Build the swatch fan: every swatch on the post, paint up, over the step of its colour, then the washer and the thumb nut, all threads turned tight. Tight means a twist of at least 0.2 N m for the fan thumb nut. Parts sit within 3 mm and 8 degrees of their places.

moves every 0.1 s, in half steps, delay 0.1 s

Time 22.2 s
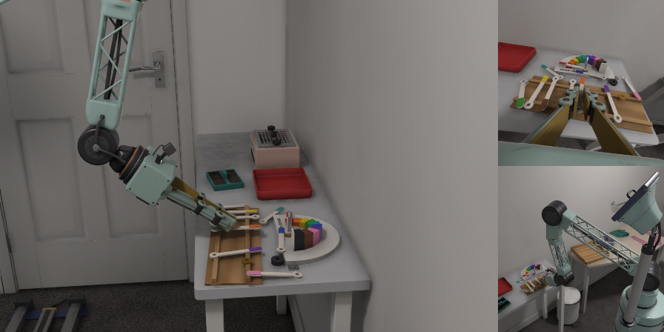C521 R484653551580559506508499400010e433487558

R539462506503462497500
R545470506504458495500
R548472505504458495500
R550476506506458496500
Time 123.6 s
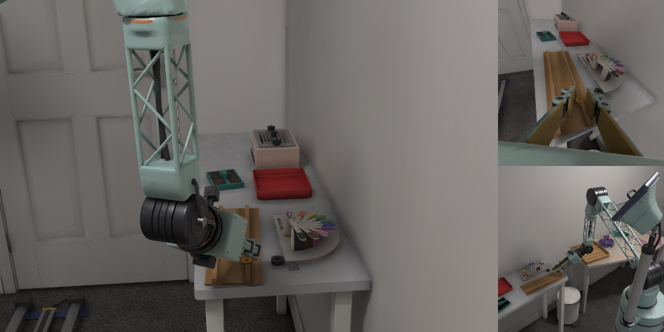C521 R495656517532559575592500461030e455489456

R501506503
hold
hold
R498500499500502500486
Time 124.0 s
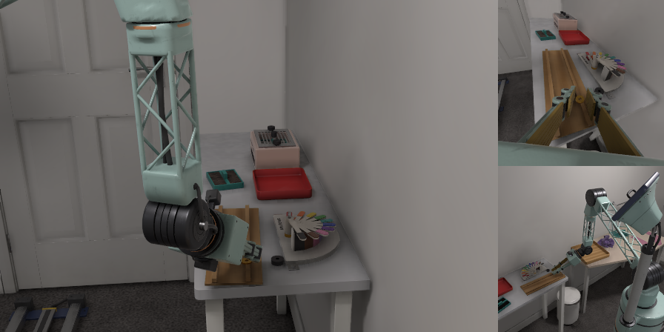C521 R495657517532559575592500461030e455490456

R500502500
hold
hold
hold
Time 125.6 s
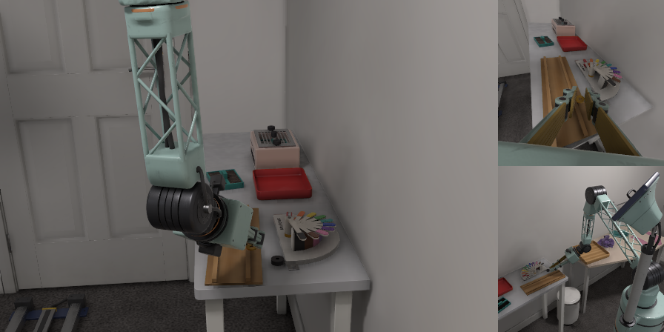C521 R498651520533557575592500460021e453484460

R563464577509500493500
R564476578511502494500
R562490574511504494500
R552500566509502495500
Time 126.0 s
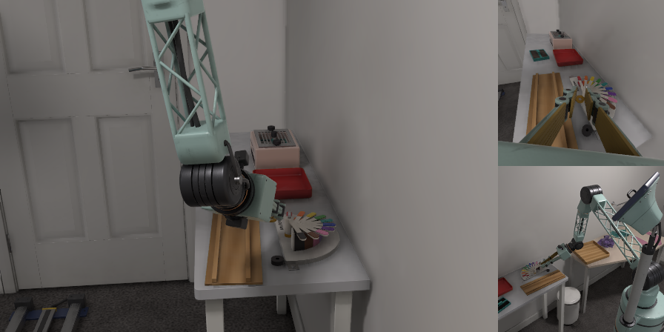C521 R511641537533552579592501461021e453483472

R537506546507502494500
R523508527
R510506511503504497500
hold
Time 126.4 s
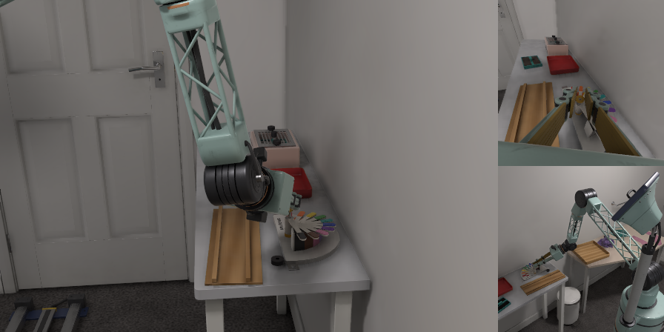C521 R520641548534548581592500462021e456488480

hold
hold
hold
hold
hold
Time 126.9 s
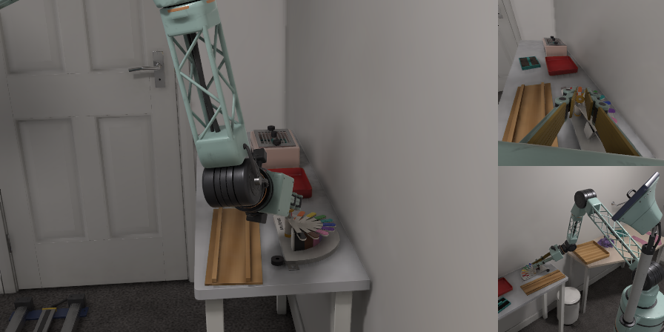C521 R520642549535547581592500460021e457489480

R499500497
hold
hold
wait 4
R501504503
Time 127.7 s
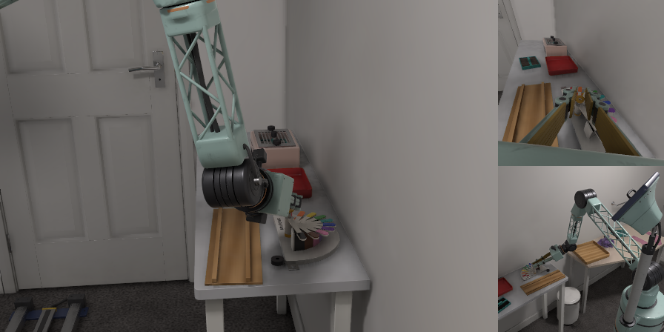C521 R520642548535547581592500460021e457489480

R501508503
R500510500
R498510499
R498514499
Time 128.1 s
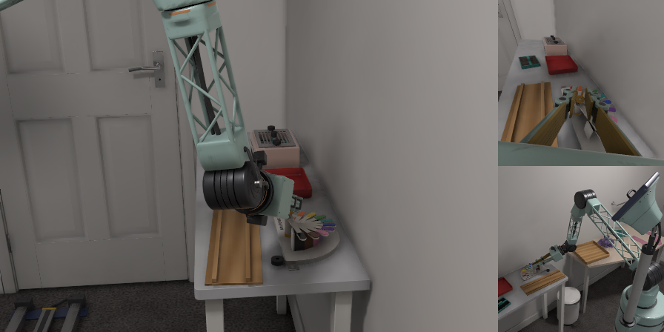C521 R520643548535547581592500460021e457490480

R500516500
R501512498497500501500
R500508500495500502500
R501506503484500506500
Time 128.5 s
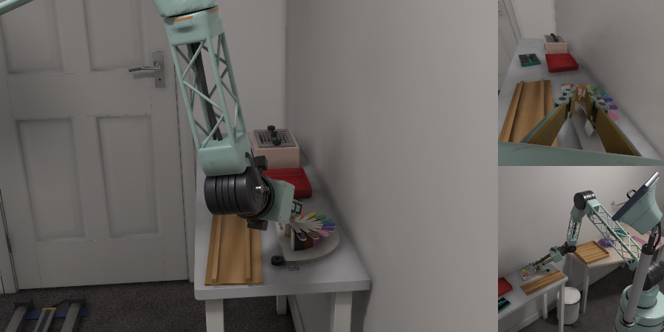C521 R520646548534548581592500461021e458492480

R502502505476500509500
R500500504482502507500
hold
R500500500
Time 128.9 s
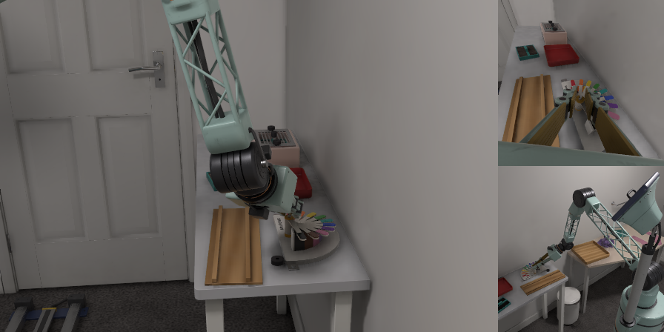C521 R521647549532559574592500460021e455486485

hold
R500500500500498500510
R500500500500498500509
R500500500500500500500
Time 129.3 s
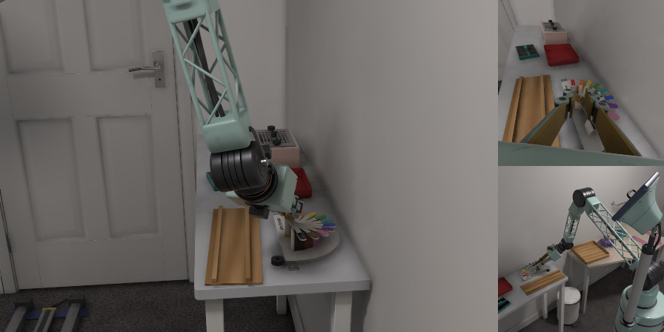C521 R521647549531559574592500461021e455485485

hold
hold
hold
R499494497498502499500
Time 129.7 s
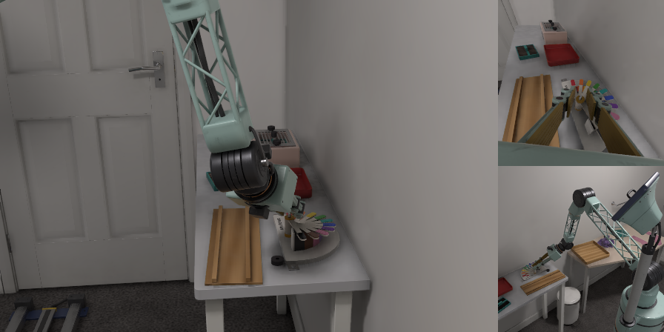C521 R521647549532559574592500461030e455485485

R499488493496506500500
R498484488492510503500
R498484484487516505506
R496488479480522507500
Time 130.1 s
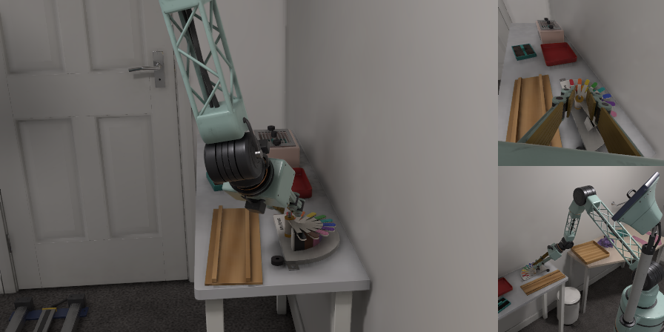C521 R521644547535562570590499456031e453481486

R493492475475524509500
R492496473474526510500
R493498471474528510500
R491502470473528512500
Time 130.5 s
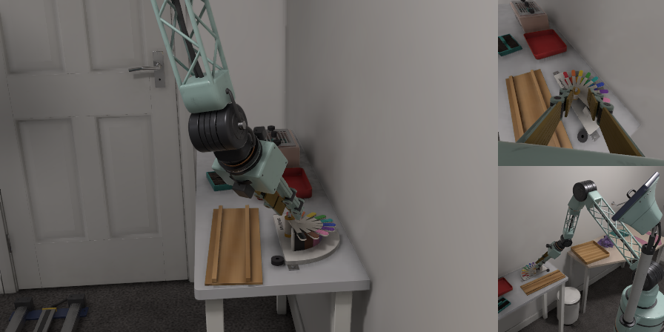C521 R519643543541573555582497443037e446470493

R491504470474528515500
R491504470476528516500
R491506470477528514500
R490508472478530515500
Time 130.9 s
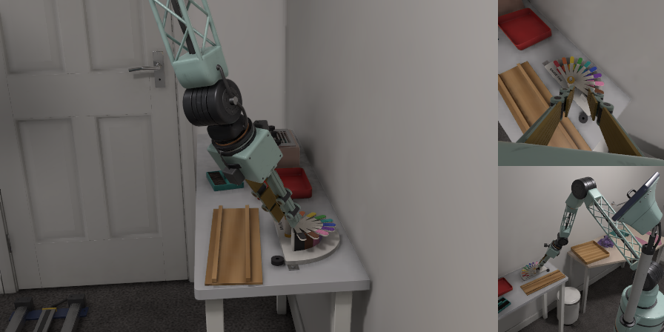C521 R517643536542584533569494428036e440462501

R490508472479530517500
R492508473481530518500
R497512472483530519500
R496514474487532520500
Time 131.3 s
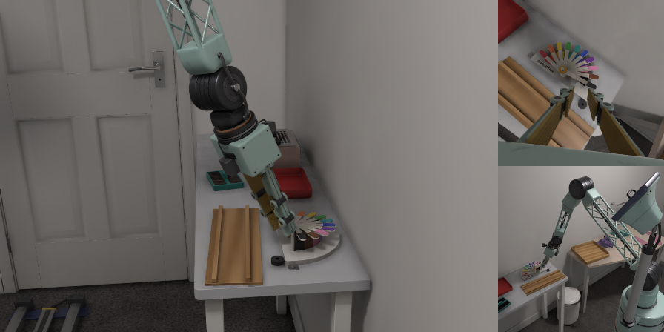C521 R515645530537592514554491416037e437460508

R499514478491532522500
R498516480492530523500
R496520483495528522500
R495522487499530522500
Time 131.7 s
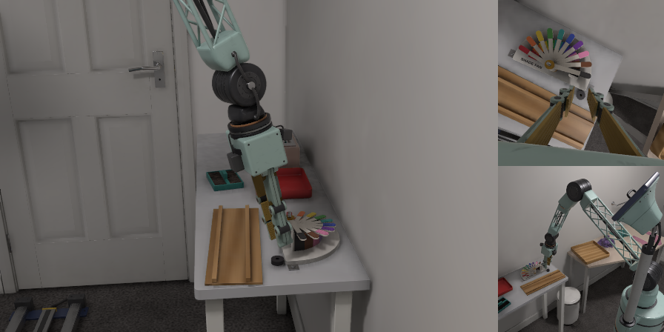C521 R514650524521598499532492406037e438463511

R496524489501530522500
R497522492504526521500
R496520498505520518500
R497514501503514512500
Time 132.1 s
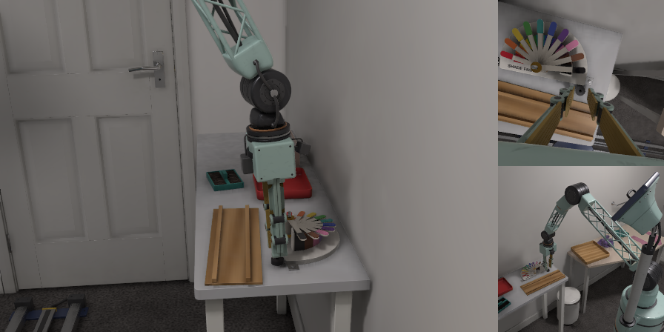C521 R512654522507600498515497401036e444471510

R499510502503510508500
hold
hold
hold
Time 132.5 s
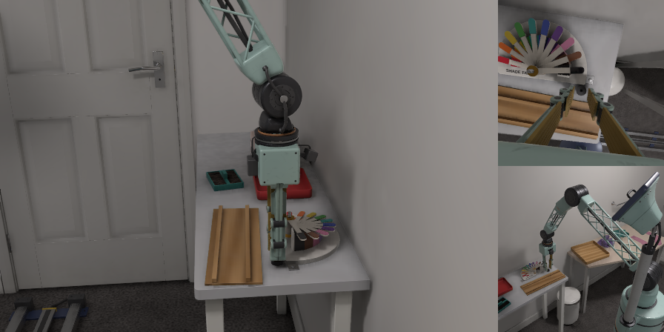C521 R512656523500600500507500400037e446475509

hold
hold
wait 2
R500516500
R501530498
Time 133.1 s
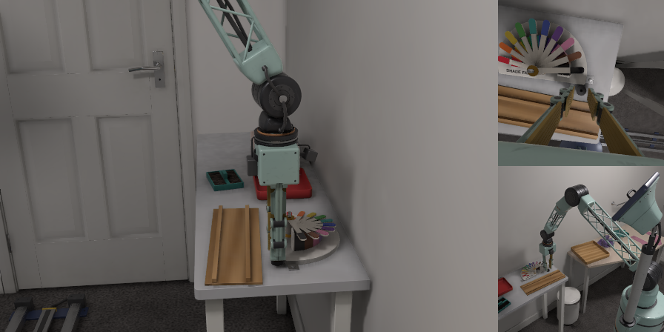C521 R512656523500600500507500400036e446475508

R501528498
R500514500
R500504500
R500504500
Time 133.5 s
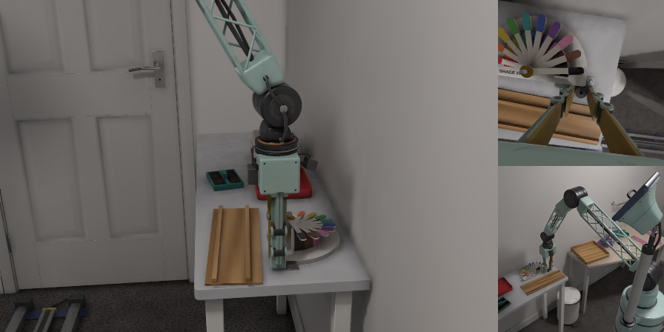C521 R512661523500600500507500400036e448478509

hold
R500500500500500500484
R500500500
hold
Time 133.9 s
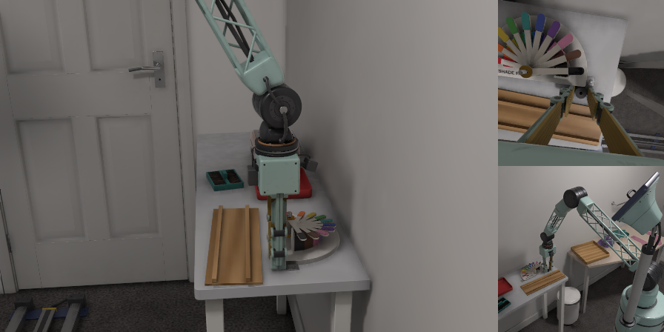C521 R512661522500600500507500400036e448478509

hold
hold
hold
R500500500500500500492
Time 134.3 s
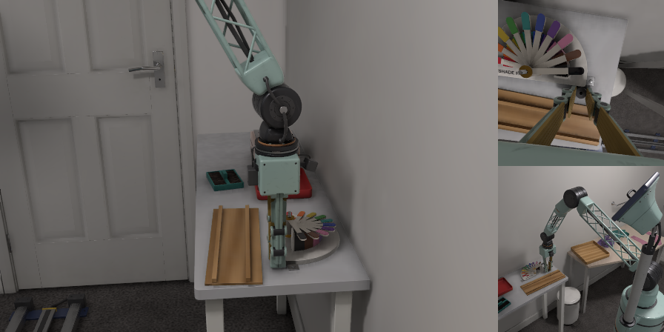C521 R512661522500600500507500400026e448478509

hold
hold
R500488500
R499476502500498500500
R500460504500494500500
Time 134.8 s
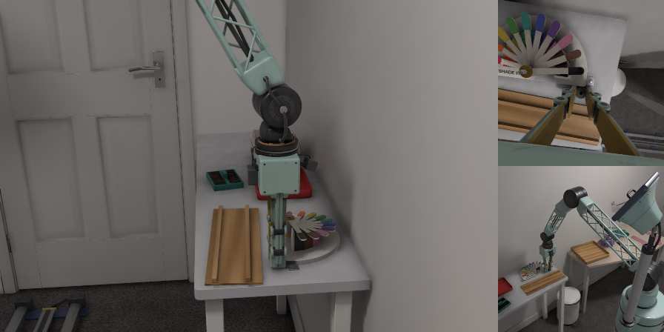C521 R512661522500600500507500400026e448478509

R502452510500488500500
R507446520499480502500
R512448529499472502500
R514460539499468502500
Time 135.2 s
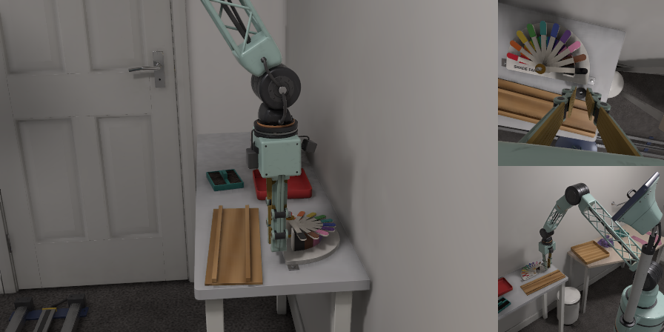C521 R513652524501600500514500401026e444471509

R514468548500466500500
R516474553500466500500
R516480555500466500500
R517486555502466501500
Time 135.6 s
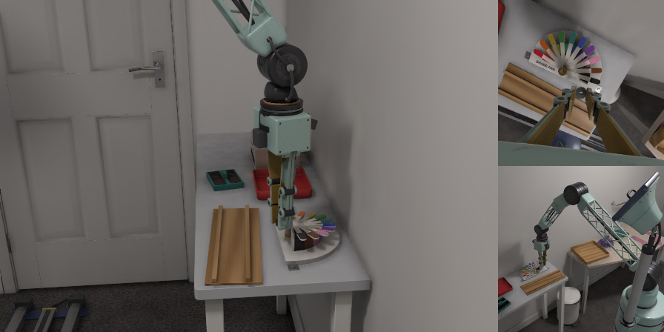C521 R516643534500600499540500409026e441469515

R517490555503466499500
R515498550503470499500
R512502542501474498500
R510506528501482498500
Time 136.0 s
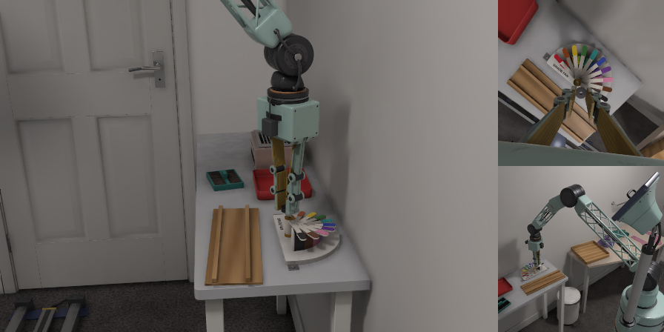C521 R520640546499600500562500421026e441472521

R505504518501488498500
hold
R501500503
R500500500
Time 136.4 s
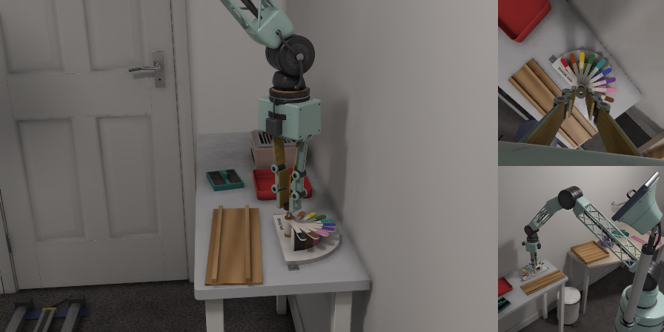C521 R521641550500600499569500428026e441474524

R500500500502500501500
hold
hold
hold
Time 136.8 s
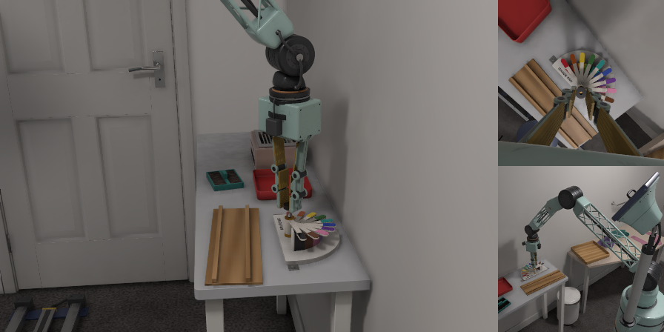C521 R521641550500600500570500428026e441474524

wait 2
R500506500
R500510500
R500512500
R500508500
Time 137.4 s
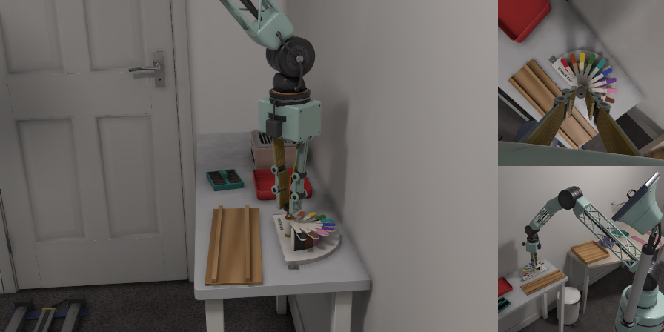C521 R521642551500600500569500428026e442474524

R500508500
R500510500
R500508500
R500504500
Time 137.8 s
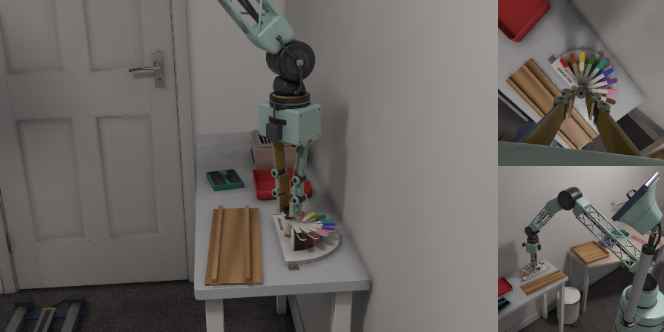C521 R521644551500600500569500428026e443476524

hold
R500502500500500500500
hold
hold
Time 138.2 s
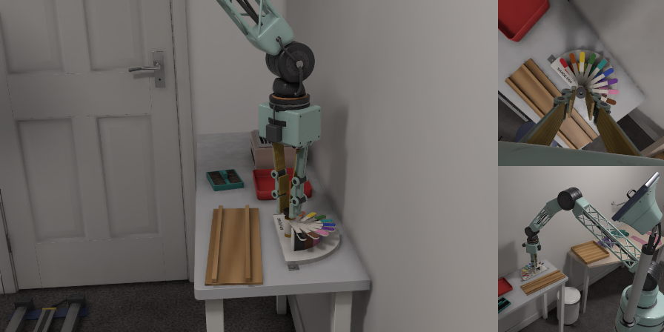C521 R521645551500600500569500428026e443476524

R500502500500532500500
R500502500500566500500
R499502502500580500500
R499502502500582500500
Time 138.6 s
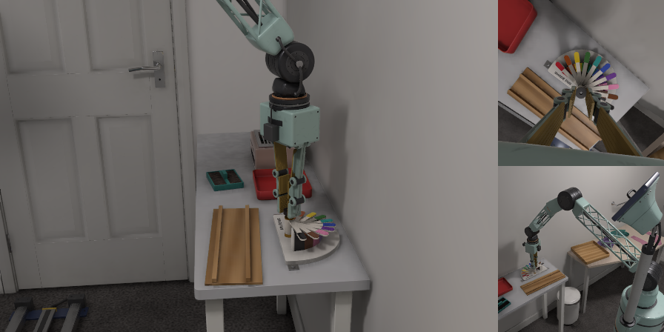C521 R521645551500600500550500414026e443476524

R500502500500580500500
R500502500500580500500
R500502500500580500500
R500502500500580500500
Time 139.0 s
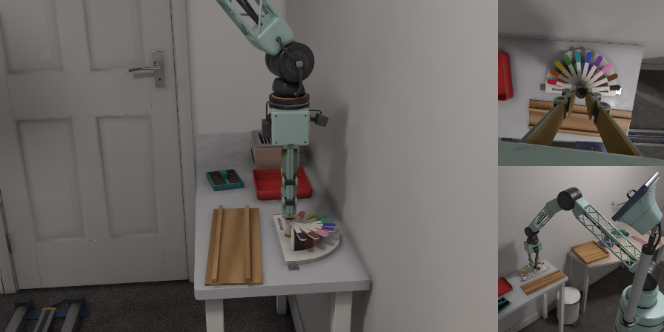C521 R521645551500600500499500400026e443476524

R500502500500580500500
R500502500500580500500
R500502500500580500500
R500502500500580500500
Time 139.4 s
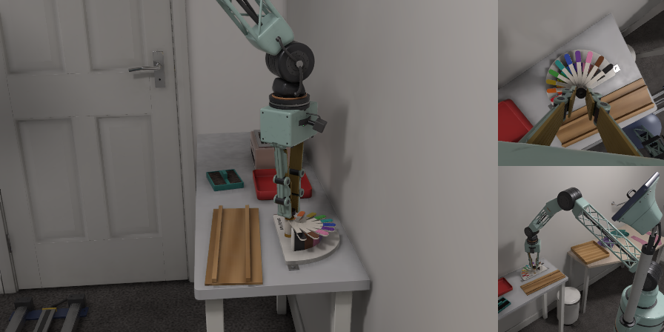C521 R521645551500600500436500423026e443476525

R500502500500580500500
R500502500500580500500
R501502498500580500500
R501502498500580500500
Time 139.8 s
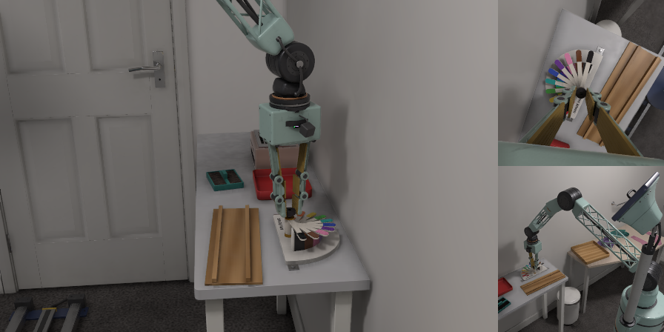C521 R521645551500600500403500474026e443476525

R501502498500580500500
R500502500500580500500
R501502498500580500500
R501502498500578500500
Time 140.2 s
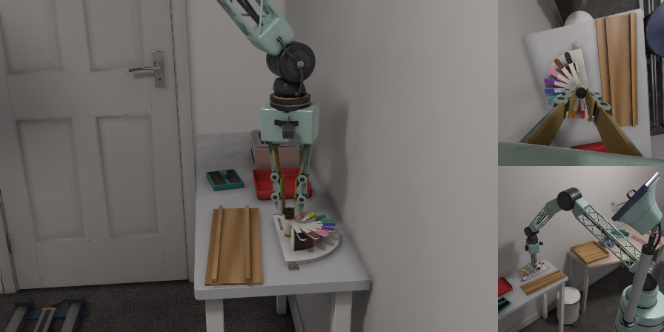C521 R521645551500600500406500534026e443476525

R501502498500578500500
R499502497500580500500
R499502497500562500500
R498502499500530500500
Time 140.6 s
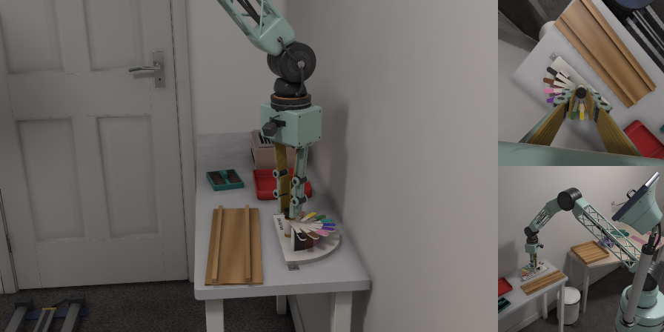C521 R522645551500600500442500581026e443476524

hold
hold
R498502499500494500510
R498502499500484500500
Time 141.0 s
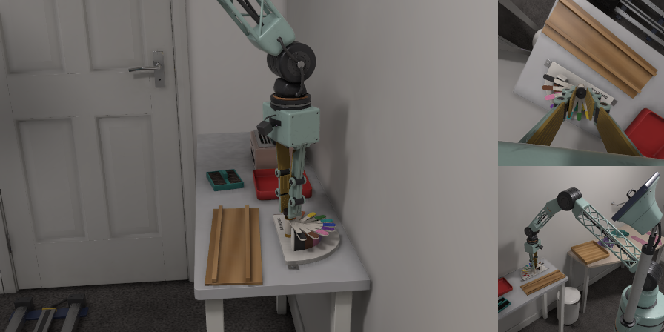C521 R522645551500600500454500589026e443476524

R498502499500456500500
R500500500500430500500
R502498501500418500500
R500498500500416500500
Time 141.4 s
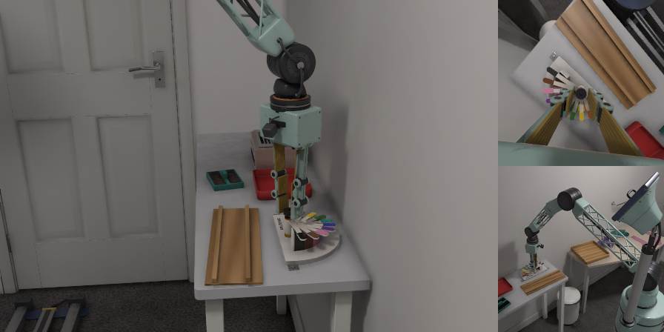C521 R521645551500600500429500571036e443477524

R500500500500418500500
R500500500500418500500
R500500500500418500500
R500500500500418500500
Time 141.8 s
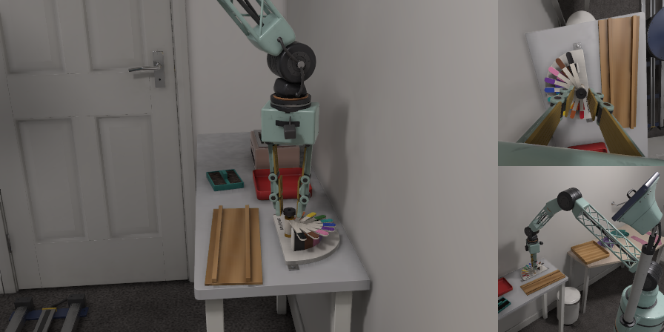C521 R522645551500600500401500515036e443477524

R500500500500418500500
R500500500500418500500
R500500500500418500500
R500500500500418500500
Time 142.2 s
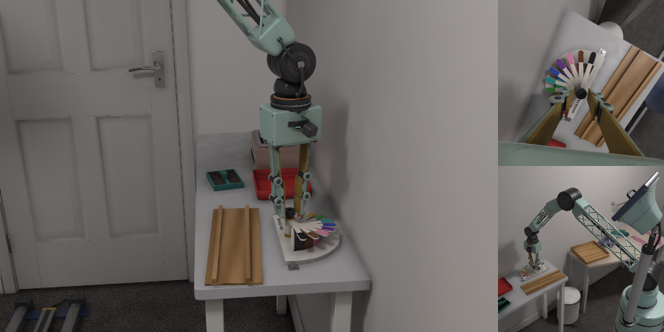C521 R521645551500600500408500462036e443477524

R500500500500418500500
R500500500500418500500
R500500500500420500500
R500500500500420500500
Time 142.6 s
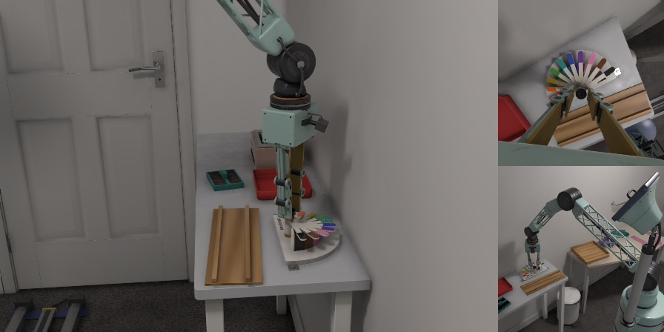C521 R521645551500600500455500411036e443476524

R500500500500418500500
R500500500500418500500
R500500500500418500500
R500500500500418500500
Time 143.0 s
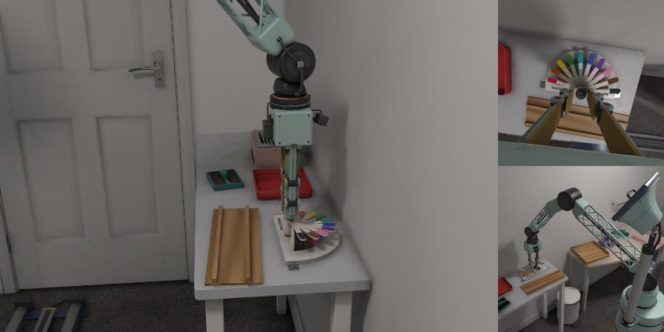C521 R521645551500600500507500400036e443476524

R500498500500418500500
R500500500500418500500
R498500499500418500500
R500500500500418500500
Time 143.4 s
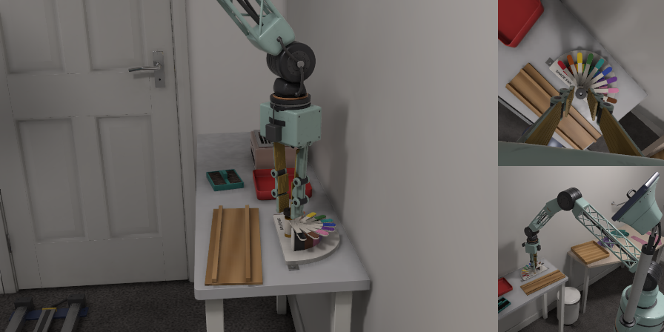C521 R521645551500600500564500423036e443476524

R500500500500420500500
R500500500500418500500
R500500500500418500500
R500500500500418500500
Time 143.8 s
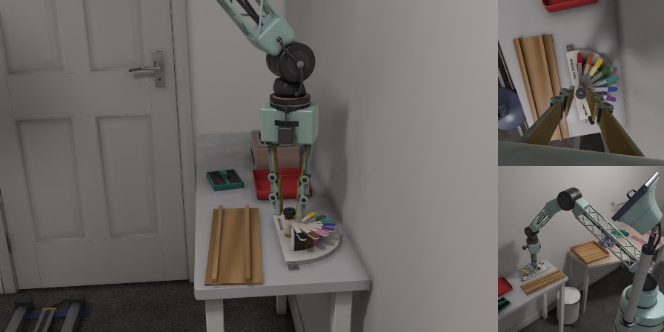C521 R521645551500600500599500483036e443476524

R500500500500418500500
R500500500500418500500
R500500500500418500500
R500500500500418500500
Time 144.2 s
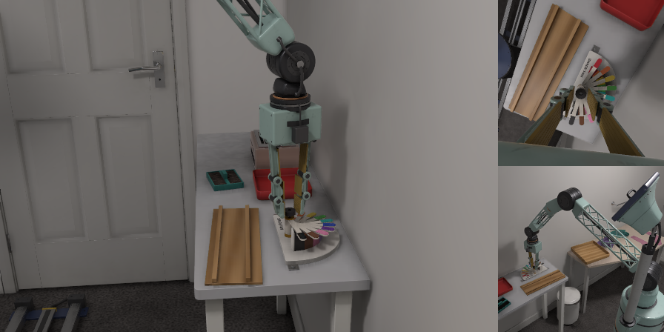C521 R521645551500600500593500537036e443476524

R500500500500420500500
R500500500500420500500
R498500499500418500500
R498500499500418500500
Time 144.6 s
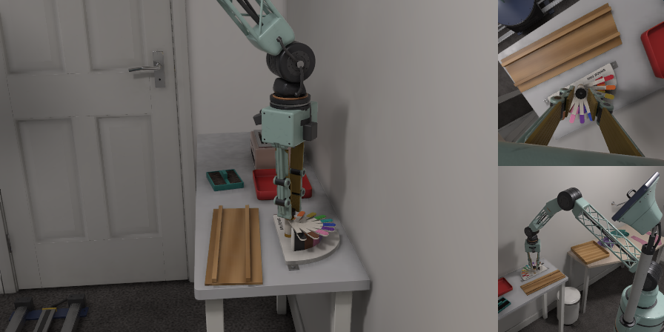C521 R521645551500600500548500588036e443476524

R500500500500418500500
R500500500500434500484
R500500500500460500500
hold
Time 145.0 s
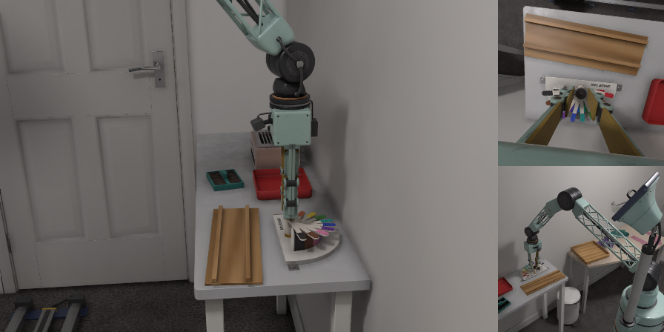C521 R521645551500600500492500600035e443476524

R500500500500502500500
R500500500500526500500
R500500500500556500500
R500500500500574500490
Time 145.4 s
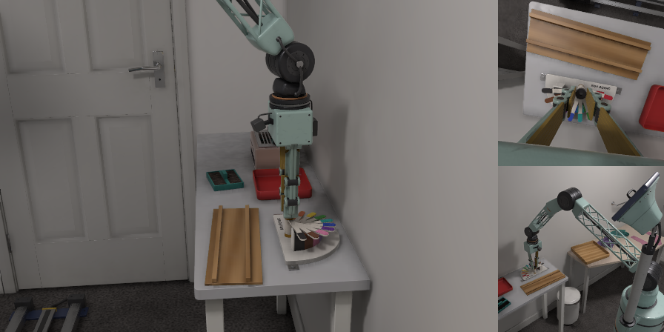C521 R521645551500600500488500599028e443476525

R500500500500580500500
R500500500500580500500
R501500498500580500500
R501500498500580500500
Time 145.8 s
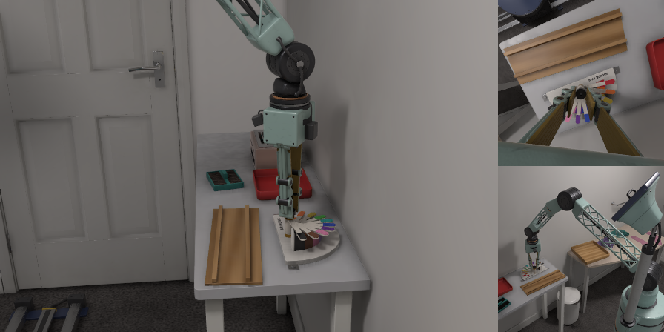C521 R521645551500600500549500587028e443476525

R501500498500580500500
R500500500500580500500
R500500500500580500500
R501500498500580500500
